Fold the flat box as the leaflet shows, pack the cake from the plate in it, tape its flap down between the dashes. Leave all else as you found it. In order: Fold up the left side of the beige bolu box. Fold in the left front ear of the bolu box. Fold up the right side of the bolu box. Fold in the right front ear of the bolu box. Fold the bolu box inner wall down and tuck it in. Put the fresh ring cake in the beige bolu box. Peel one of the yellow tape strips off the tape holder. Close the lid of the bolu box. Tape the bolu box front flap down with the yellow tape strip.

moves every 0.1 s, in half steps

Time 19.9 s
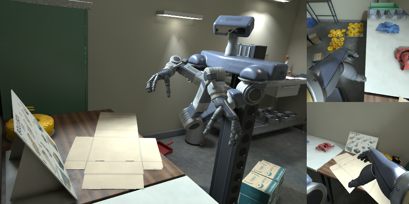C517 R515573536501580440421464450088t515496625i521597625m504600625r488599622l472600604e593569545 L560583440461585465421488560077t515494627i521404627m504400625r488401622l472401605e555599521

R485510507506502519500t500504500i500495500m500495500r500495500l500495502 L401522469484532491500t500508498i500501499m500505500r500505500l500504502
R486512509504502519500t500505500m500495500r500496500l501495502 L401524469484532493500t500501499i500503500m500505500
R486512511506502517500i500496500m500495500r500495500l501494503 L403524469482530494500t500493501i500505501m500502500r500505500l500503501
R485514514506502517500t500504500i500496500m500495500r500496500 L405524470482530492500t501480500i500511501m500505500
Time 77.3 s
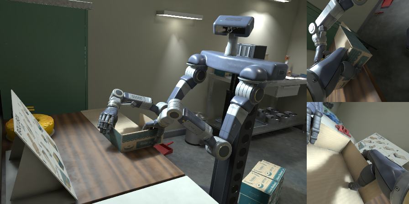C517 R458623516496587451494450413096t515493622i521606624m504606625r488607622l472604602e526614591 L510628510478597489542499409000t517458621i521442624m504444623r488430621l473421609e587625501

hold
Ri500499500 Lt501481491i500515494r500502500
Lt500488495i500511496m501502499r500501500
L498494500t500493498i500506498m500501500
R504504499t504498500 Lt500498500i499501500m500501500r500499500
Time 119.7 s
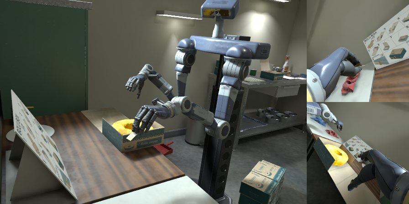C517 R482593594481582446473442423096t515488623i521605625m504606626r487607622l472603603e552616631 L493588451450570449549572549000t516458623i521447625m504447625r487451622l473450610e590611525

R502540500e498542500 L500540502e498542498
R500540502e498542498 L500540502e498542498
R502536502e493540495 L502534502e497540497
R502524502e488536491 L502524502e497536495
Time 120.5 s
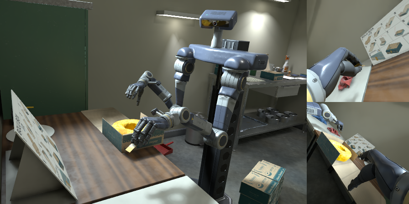C517 R482603594481582446473443423096t515488623i521605625m504606626r487607622l472603603e550628630 L493599451450569448549572549000t516458623i521447625m504447625r487451622l473450610e589623524

hold
L500500502
Rt500499500i500503499
Rt501493498i500509496m500505498r501502499l499502499 Lt501490496m500504497
Rt499485493i500517491m500512493r500508495l499506496
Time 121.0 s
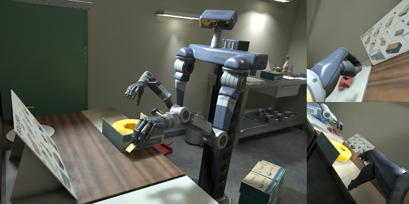C517 R482604594481582446473442423096t515487623i521607624m504607625r487607621l472603603e551628631 L493599451450570449549572549000t516458623i521447625m504447625r487451622l473450610e589623524

Rt500480487i500519487m500520486r500513492l499510493
Rt500482486i500518486m500519485r500520486l498517486
Rt502489490i500511490m500512490l498518484
Rt501495495i500506494m500506495r500509492
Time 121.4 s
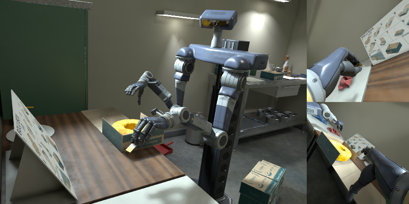C517 R482604594481582446473442423096t515465608i521628610m504628610r487627608l470619590e551628631 L493599451450570449549572549000t515458623i521447625m504447624r487451622l473450610e589623524

Rt498499498r500504496l499506493
Rt498500499
R501514512498504498500t500500499 L507504513500502500500
R502542534493514495500 L512514536502506498500
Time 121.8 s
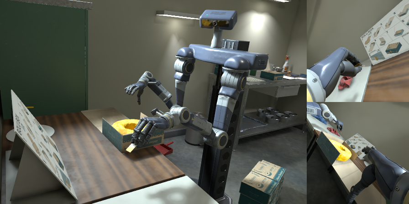C517 R482605595481582445472442424096t514464606i521630607m504631608r487631605l469625584e552628632 L493599452450570449549572549000t515458623i521447625m504447624r487451622l473450610e590623525

R503562551488520492500 L518520551503508495500
R505568556488522492500 L519520557503508495500
R503570557488522492500 L517522558503510497500
R502570555488522491500 L517524556505510497500
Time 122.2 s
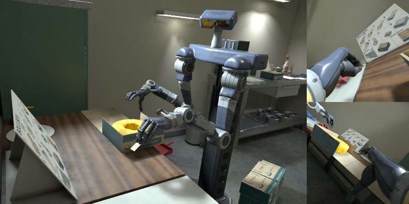C517 R482619606477578442457438434096t515464606i521630607m504631608r487631605l469625583e571626643 L497604464448572454554569547000t515458623i521447625m504447624r487451622l473450610e596626532

R502568553488522491500 L518524553505508495500
R502568553488522492500 L516524554503508495500
R503568551488522492500 L517522556503510495500
R503568549490520492500 L517522556505510495500
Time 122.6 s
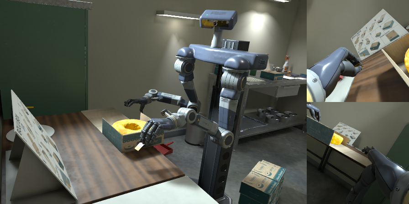C517 R482634617471574439443435449096t515464606i521630607m504631608r487631605l469625583e583622647 L500609475448575459560566545000t515458623i521447625m504447624r487451622l473450610e602628539

R501568539492516494500 L518522553505508497500
R498568525495510497500 L516524554503508497500
R494564510498506498500 L516522554503510495500
R489554496 L516522554503510495500
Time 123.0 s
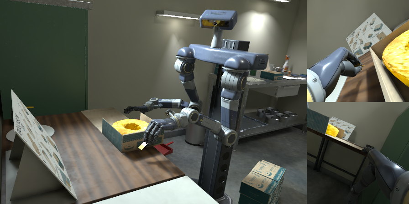C517 R482649623468572438437435457096t515464606i521630607m504631608r487631605l469625583e584622646 L504615487448578465565563543000t515458623i521447625m504447624r487451622l473450610e609628547

R481538488 L516520550503508497500
R471520482 L510514543503506497500
R466508477 L501510533
R463502474 L495504524
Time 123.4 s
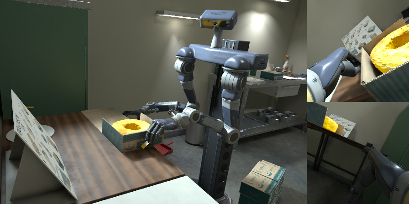C517 R476654620468572438437435457096t515464606i521630607m504631608r487631605l469625583e578624644 L505618497448580469568560541000t515458623i521447625m504447624r487451622l473450610e614627552

R467478481500494502500 L493500516
R476438493499484504500
R484410500499476506500
R487402495499470506500
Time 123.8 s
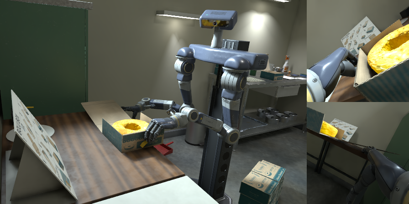C517 R470643617473571435443433452096t515464606i521630607m504631608r488629605l469625583e567627639 L504618499448580469568560541000t515458623i521447625m504447624r487451622l473450610e614627551

R493404487499468506500
R500406482499472506500 L502500500t500490497m500503499
R508408473501474506500
R517410465503474505500i500500499
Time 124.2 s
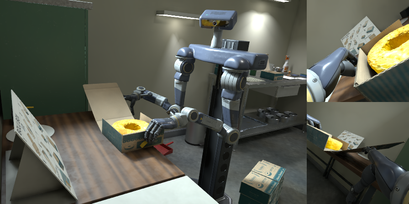C517 R469623613484570430458431441096t515464606i521629608m504631608r487631605l469625583e550628632 L504618499449580469568560542000t515457624i521447625m504446625r487451622l473450610e614627551

R523414458505476505500
R525420449505476505500
R530428442505474505500e459488474
R532436435505474505500i501502499e467490481
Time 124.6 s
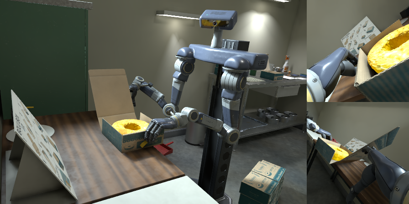C517 R475606602495573432473433431096t515464606i521629607m504631608r487631605l469625583e540625627 L504618499448580469568560542000t515457624i521447625m504446625r487451622l473450610e614627552

R537446428505474505500e478494493
R538456426503474505500
R539464421504474507500
R541472419508474506500
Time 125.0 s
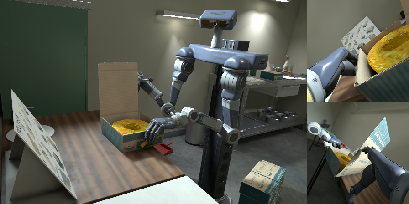C517 R483597586505576435490435424096t515464606i521630607m504631608r487631605l469625583e536624625 L504618499449580469568560542000t515457624i521447625m504446625r487451622l473450610e614627552

R540482423512476508500
R535490428518476508500e476488483
R532500433523474509500e470488493
R529512438523474511500e471488498
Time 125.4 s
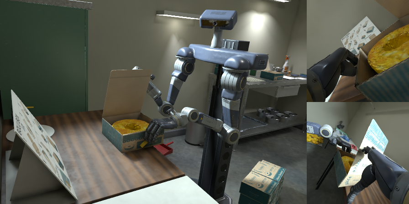C517 R491595570512584447508446416096t515464606i521630607m504631608r487631605l469625583e530621621 L504618499448580469568560542000t515457624i521447625m504446625r487451622l473450610e614627552

R522520446521478510500e478490495 L508498492498506502500
R515522458516484509500 L522494479497516505500
R508522465512486508500 L532490468498522509500
R501524469510488508500 L535488463496526511500
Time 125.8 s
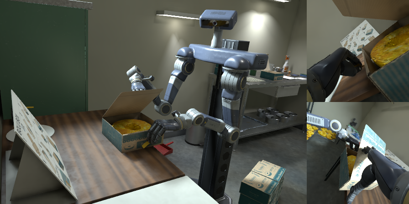C517 R494600560513591461524459412096t515464606i522630606m504631608r487631605l469625583e527619620 L508617495443578473570563534000t515457624i521447625m504446625r487451622l473450610e615627554

R495526468510490508500i500499500 L534486461494528512500
R489528468512488506500 L533484464496528511500
R484532467513486505500 L528480469496532509500
R484534467513488505500m500499500 L521476475495536507500
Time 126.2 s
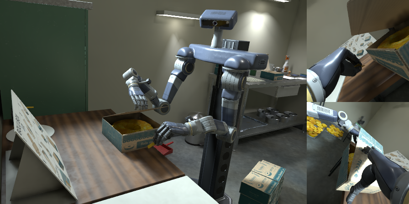C517 R491607554512595470534468411096t515464606i522629606m504631608r487631605l469625583e523617617 L514614487433573484571569517000t515457624i521447625m504446625r487451622l473450610e610628552

R485536473512490506500 L512474483497536505500
R485534481510494506500 L504474491498536500500
R486530485510498506500 L498472498497538497500
R491526488507500505500 L495472503497538495500
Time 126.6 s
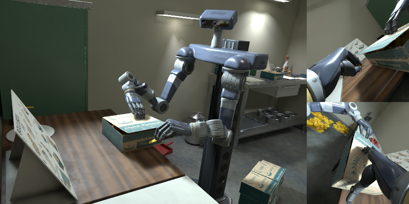C517 R488614549510597479540477411096t515464606i522629606m504630608r487631605l469625583e520615615 L515609485430572502572570496000t515457624i521447625m504446625r487451622l473450610e601627539

R500516490505500503500 L493474504498536492500
R506506492m500500501 L493474504498536492500
R510504491i499500501 L491472504499536494500
R510506491 L491474504497536495500
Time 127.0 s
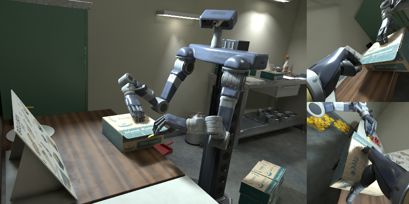C517 R488616546508598480540479411096t515463605i521630606m504632607r487631605l469625583e521615614 L514603486437575519571566475000t515457624i521447625m504446625r487451622l473450610e593623523

Rt500501501 L491474504497538495500
Rm501497502 L490472502499536494500
R504504499 L490472502498536492500e473460436
L491474504496536493500
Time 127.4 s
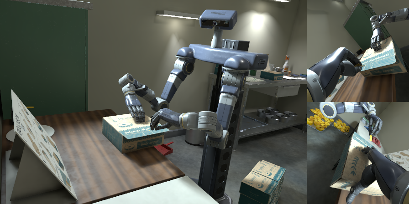C517 R488616546508598480540478411096t515463606i521630607m504632607r487631605l469625583e521615614 L512598487448578534564562454000t515457624i521447625m504446625r487451622l473450610e586615509

Ri500499501m501496503 L491474504497536495500e474452442
L489472507499538494500e482448440
Rt499501501 L491472504499536494500e490442437
L492476502499530496500e492446448
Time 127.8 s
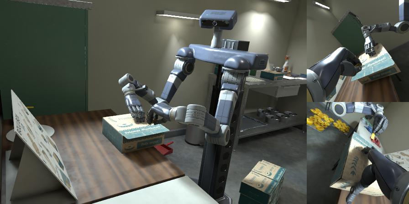C517 R488616546508598480540478411096t515463606i521630607m504632608r487631605l469625583e521615614 L510592489463581545551558437000t515457624i521447625m504446625r487451622l473450610e582604496

Rm501495502 L496486501500518498500e494468473
hold
Rm501495503
Ri501499500m501495503
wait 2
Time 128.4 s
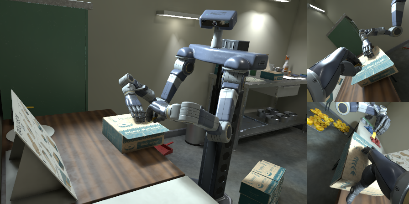C517 R488616546508598480539478411096t515464606i521630607m504631608r487631605l469625583e521615614 L509590489467582547547558433000t515457624i521447625m504446625r487451622l473450610e581600493

L500500502
Rm501494503 L498500502
hold
Ri500499501
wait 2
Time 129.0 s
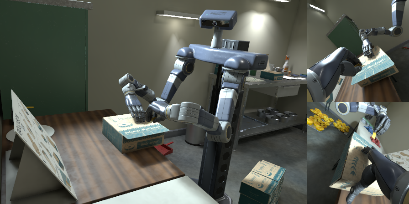C517 R488616546508598480539478411096t515464606i521630607m504631608r487631605l469625583e521615614 L509591489467582547547558433000t515457624i521447625m504446625r487451622l473450610e581600493

Rm501494504 L499514504508502506500
L494536510517504512500e513518511
L494546510519504512500e515518511
Ri499499500m501493503 L497542505514504509500e509512510
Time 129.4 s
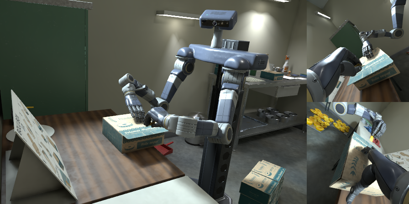C517 R488616546508598480539478411096t515464606i521629607m504631608r487631605l469625583e521615614 L508598491463573557541568439000t515457624i521447625m504446625r487451622l473450610e583603495

L500536502
L502530500498500498500
Ri500500501 L503524497490500494500
Rm500493504 L503522497483500489500
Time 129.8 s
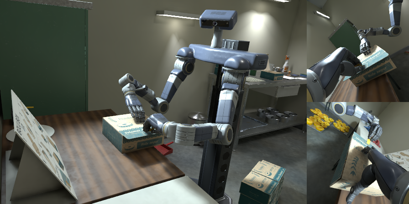C517 R488616546508598480539478411096t515464606i521630607m504631608r487631605l469625583e521615614 L508604490465576555541565437000t515457624i521447625m504446625r487451622l473450610e584604496

L503518497479500488500
L503516497478500486500t501491496i499506498m500504498
L504518499t500496498i500503499m500502499
L504522499500500500500t500501500i500499500m501500500
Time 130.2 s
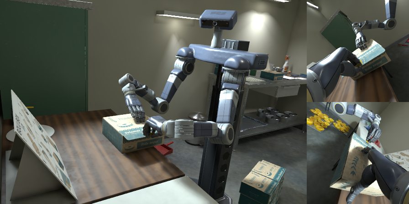C517 R488616546508598480540478411096t515464606i521630607m504631608r487631605l469625583e521615614 L509609489470584546546555430000t515459624i521447625m504446624r487451622l473450610e585604495

L502526502508500506500t500501500i500498500m500498500r500498500l500498500
Ri501500500 L499524504510500506500t500498499i500499500m500499500r500499500l500499500
L497522507510500506500t500499499i500498500m500498500r500498500l500498500
L497522507510500506500t500499499i500497500r500498500l500498500
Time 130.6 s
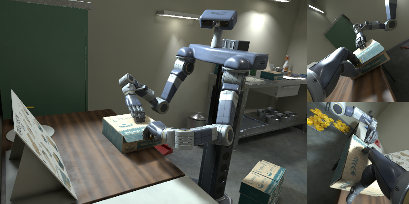C517 R488616546508598479540478411096t515464606i521630607m504631608r487631605l469625583e521615614 L508613490466579552543562434001t515462624i521446625m504444624r487450622l473448610e585606497

Rm501492504 L497520507510500506500t500507500i500489501m500492501r500486501l500490500
L496518509510500506500t500504500i500493501m500498501r500492500l499489500
L494518510510500506500t500512500i500485501m500492501r500488500l500488500
L492522512512500508500t500507500i500490501m500496501r500497499l500495500
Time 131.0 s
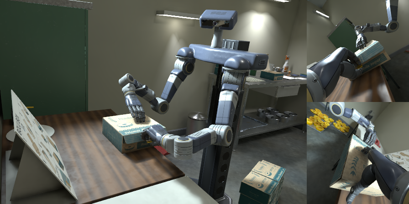C517 R488616546508598479540478411096t515464606i521630607m504631608r487631605l469625583e521615614 L507617491463573558540569439012t515468624i521441623m504440624r487438622l473436610e585607498

L493524514512500508500t500513499i500483501m500488501r500492500l500492500
L491524516512500508500t500509499i500486502m500491502r500498500l500498500
Ri500499500 L490518519510500508500t500505500i500485501m500492500r500495500l500495500
Ri500499499 L488512519508500506500t500498501i500490501m500501500r500499500l500499500
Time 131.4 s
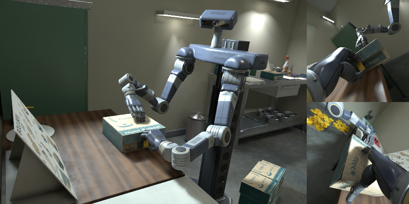C517 R488616546508598479540478411096t515464606i521630607m504631608r487631605l469625583e521615614 L506621494459565563536576445033t515477624i521427625m504430625r487433622l473431610e584609501

Rt500501500 L489510517t500496501i500500501m500503500
L493508514500500500500t500495500i500505500m500504500r500502500l500502500
Ri500501500 L494512512497500497500t500499500i500499501m499500500r500501500l500501500
Rt500501501 L494510512495500497500t500494499i500499500m499500500r500502500l500503500
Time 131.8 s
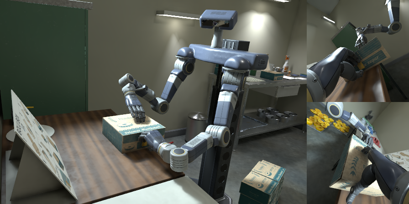C517 R488616546508598479540478411096t515463605i522630606m504630608r487631605l469625583e521615614 L505623495459565564536576445025t515473624i521431625m504436624r487434622l473432610e583609502

L494510512t501490498i500501500m500501500r500502500
L493512514497500497500
L493512514t501491498i500502500m500501500r500502500l500502500
L493512514t500494499i500501500r500502500
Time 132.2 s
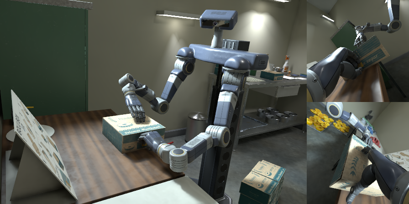C517 R488616546508598479540478411096t515463606i522630606m504630608r487631605l469625583e521615614 L504625496459566563537575445009t516462622i521435624m504441623r487436622l473434610e583610502

L493512514t500495499m500499501r500502500l500502500
Rt499501501 L493512514t500495498i500501500m500499501r500502500l500502500
L493510514498502498500t500495499i500501500m500499502r500503500l500503500
Lt500496499i500501500m500498502
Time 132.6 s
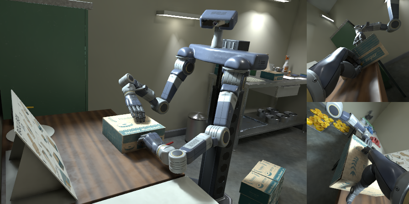C517 R488616546508598479540478411096t515464606i522630606m504630608r487631605l469625583e521615614 L504626497459566563536575445000t516456621i520439623m504446622r487439622l473437610e583610503

hold
Lt500498499i500501500m500497502r500502500l500502500
Lt500498500
hold
Lt500498500m500497502
Lt500498499i500501500
Lt500497499m500497502
Lm500497502
L501500504t499503502i500498501m500496503
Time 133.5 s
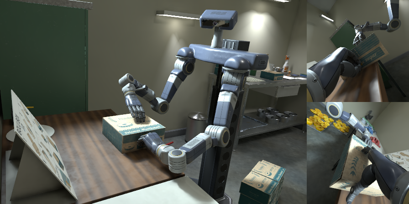C517 R488616546508598479540478411096t515464606i522630606m504630608r487631605l469625583e521615614 L503627497459566563536575445000t516454621i520441623m504448622r487441622l473440610e583610503

L510492490t499507503i500496502m500495503
R505504503 L521482475i500497501l500499500
R505496505 L530472469498496500500t499509502i501503501m500496501
R508488508502500500500 L533470476498492498500t500509502i501501501m500495501r500497500l500497500
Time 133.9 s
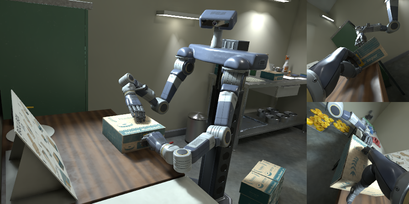C517 R489615546509598480540478411096t514464606i522630606m504628610r487631605l469625583e521615614 L508623492458567561538574444006t515462624i521439625m504442625r487441622l473439610e584609501

R516482515498502500500t500501500 L536466486497486497500t500507501e537518508
R525482521493506497500 L538462495497482497500t500506500i500497500m500495500r500495500l500496500
R543496525485512495500t501500500m500505498 L539460499498480498500
R555512526476518495500m499507497 L539460501497480497500t500505500i500496500m500496500r500495500l500495500
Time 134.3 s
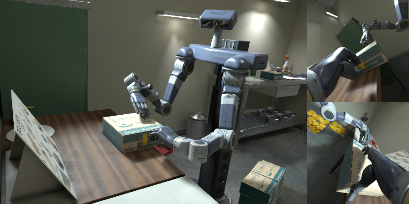C517 R496614550509595471533470411096t515464606i522630606m505626611r487631605l469625583e526619617 L516615489452570554547572449017t515469624i521437625m504437625r487436622l473434610e593614505

R562522527472520492500t501499500m499506497 L539460499497480497500i500496500m500497500
R564524526470520493500 L539460499497480497500t500505500i500494500m500495500r500495500l499495500
R565524524470520493500m500501499 L539462499497480497500t500504500
R563526525472520492500 L537462500497480497500t500505500i500496500m500495500r500496500l500496500
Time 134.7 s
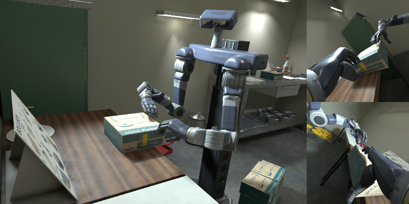C517 R509618554508586449517449416096t515464606i522630606m504630608r487631605l469625583e549628633 L524607488446572544556569455028t515475624i521431625m504432625r487431622l472429610e598619510

R561528525472520494500 L535462500497482497500t500504500i500497500m500496500r500496500l500496500
R558532522474522494500 L533464501497482497500t500505500i500495500m500495500r500495500l500495500
R549542517480526494500 L530468503498482498500t500504500
R538554512485528497500 L526474504498482498500t500505500i500495500m500495500r500495500l500495500
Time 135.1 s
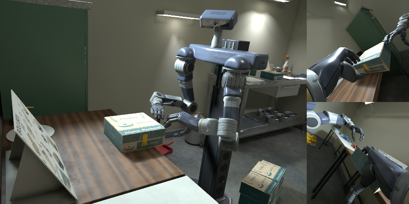C517 R520626557500576435501435424096t515464606i522630606m504630608r487631605l469625583e574624652 L531600488442574534564567462038t515480624i521426625m504426625r487426622l472424610e602621514

R528564504492532500500 L522478505500484498500t500504500
R518572498498536500500 L520478506500484498500t500505500i500495500m500495500r500495500l500495499
R511572495498536500500 L518480508500484500500t500504500
R505566493500536500500 L516480509500484500500t500505500i500495500m500496500r500495500l500495500
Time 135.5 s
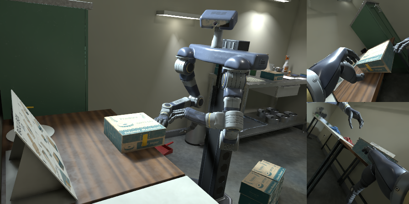C517 R523641556483574435481433428096t515463606i522630606m504630608r487631605l469625583e587616663 L535595489439575527569566470049t514485624i521421625m504421625r487420622l472418609e603623518

R493548485500530500500 L516480509500484498500t500504500m500496500
R479526478500522500500 L516480509500486498500t501505500i500496500m500495500r500495500l500496500
R468508477 L518482506500486500500t501504500i500496500m500496500
R466500479 L518482506500484500500t500505500i500495500m500496500r500496500l500496500
